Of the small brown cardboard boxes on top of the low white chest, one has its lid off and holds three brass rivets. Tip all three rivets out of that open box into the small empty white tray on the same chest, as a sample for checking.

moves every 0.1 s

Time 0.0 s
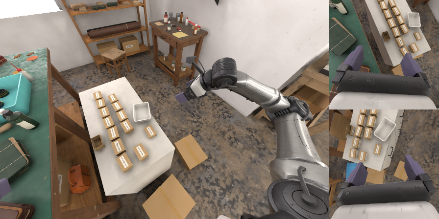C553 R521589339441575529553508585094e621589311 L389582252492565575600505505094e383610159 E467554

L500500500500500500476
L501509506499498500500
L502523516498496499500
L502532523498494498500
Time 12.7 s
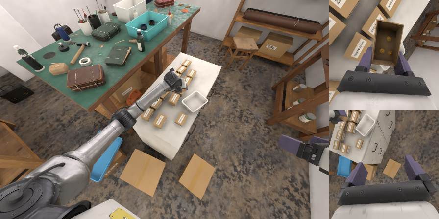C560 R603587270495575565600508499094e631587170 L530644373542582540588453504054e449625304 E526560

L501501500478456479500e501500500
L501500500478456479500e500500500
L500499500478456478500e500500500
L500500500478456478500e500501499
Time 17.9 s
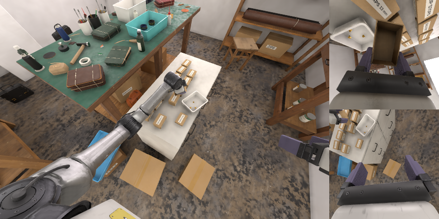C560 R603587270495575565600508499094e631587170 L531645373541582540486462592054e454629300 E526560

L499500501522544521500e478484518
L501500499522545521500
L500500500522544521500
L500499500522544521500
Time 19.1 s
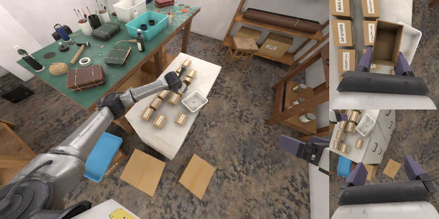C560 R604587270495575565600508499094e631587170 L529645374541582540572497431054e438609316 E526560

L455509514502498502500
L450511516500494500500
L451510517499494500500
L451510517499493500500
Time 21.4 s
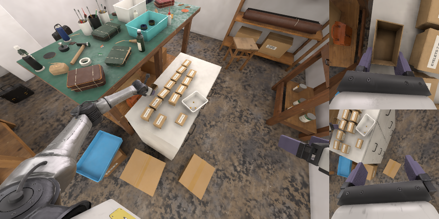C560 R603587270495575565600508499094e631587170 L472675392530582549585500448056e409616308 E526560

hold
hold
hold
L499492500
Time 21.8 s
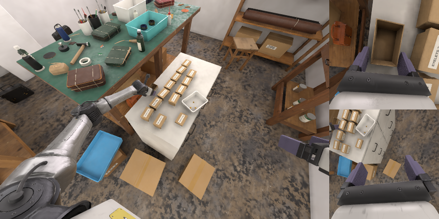C560 R603587270495575565600508499094e631587170 L472675392530582549585499448070e409616308 E526560

L499479500
L500469500499500500524
L500464499498500501500
L501464495496500503500
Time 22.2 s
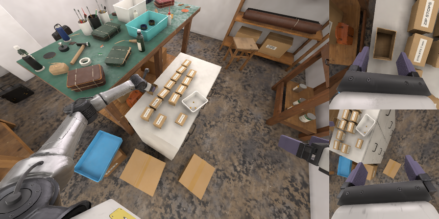C560 R603587270495575565600508499094e631587170 L472662392529583547586499448070e405612309 E526560

L502465489493500505500
L503468484491501506500
L504471480490501506500
L504476476491500506500
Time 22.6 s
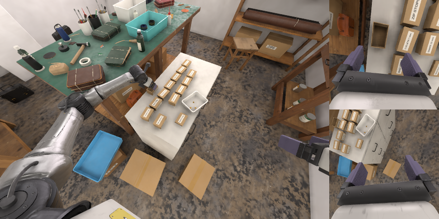C560 R603587270495575565600508499094e631587170 L473648384522591536585500448094e403605312 E526560

L505481474492500505500
L504488479493501504500
hold
L501500498
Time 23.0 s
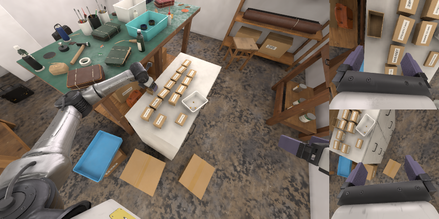C560 R603587270495575565600508499094e631587170 L474644378518594529585500447094e402602313 E526560

hold
hold
hold
hold
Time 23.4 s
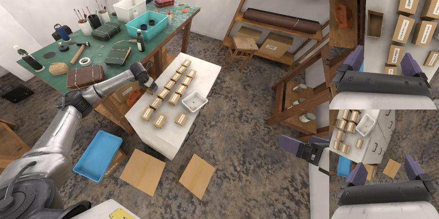C560 R603587270495575565600508499094e631587170 L475644377518594529585500447094e403602313 E526560

hold
hold
hold
hold
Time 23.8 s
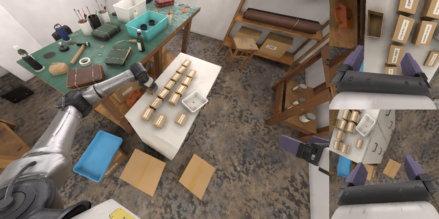C560 R603587270495575565600508499094e631587170 L475644377518594529585500447094e403602313 E526560

done
